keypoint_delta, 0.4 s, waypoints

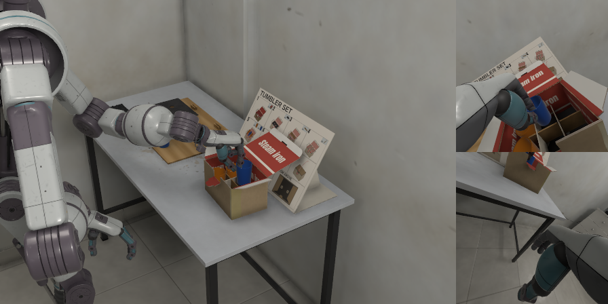R -390 1241 1439, 0 100 1, 100 0 -3, 97, tips 22 -1 153, 30 117 154, 6 117 154. L 14 1066 1672, 26 96 10, -85 27 -45, 0, tips 21 -48 153, 25 -65 154, 9 -56 79. Base. Camera 1926, -1 52 86, 100 1 0

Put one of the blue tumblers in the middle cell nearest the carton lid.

R500500500495500500504500499i500500500m500500500 L498546500502500501502500501t504488496i502511496m500500500 B500500500
